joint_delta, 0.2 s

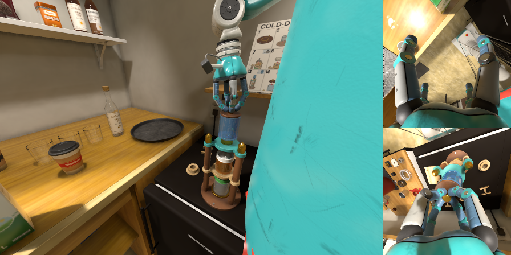R joints 21 122 -36 135 114 -68 88, 218 -433 342, -19 6 -98, 49 -86 -14, 12, tips 0 -11 123, 11 0 122, 0 15 123, -15 0 123. L joints 91 38 -66 86 -84 99 -23, 477 103 426, 0 0 -100, 0 -100 0, 126, tips 0 73 123, 73 0 123, 0 -73 123, -73 0 123. Torso joints 666. Base. Head -58 25. Camera 125 -78 443, 48 -77 -42, -85 -53 0

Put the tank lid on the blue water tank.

R497496498501493503504488t499508497i493500496m497487494r513500494 L500499500499500500500500 B500500500
